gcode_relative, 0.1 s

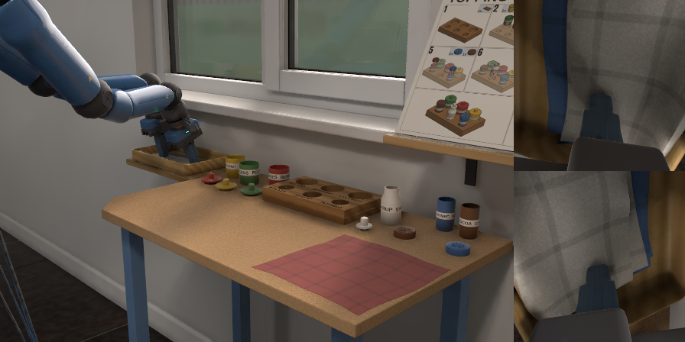R 700 -12 24, 38 0 -93, 93 -1 38, 0. L 709 162 22, 18 0 -98, -98 1 -18, 0. Base. Camera -382 -1418 447, 67 70 -25, 72 -69 -1

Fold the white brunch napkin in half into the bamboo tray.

T1 G91 G1 X-0.2 Y0.0 Z1.3 A0.0 B0.5 C0.0 S0.3
T2 G91 G1 X-0.4 Y0.0 Z1.2 A0.0 B-0.2 C0.0 S0.1
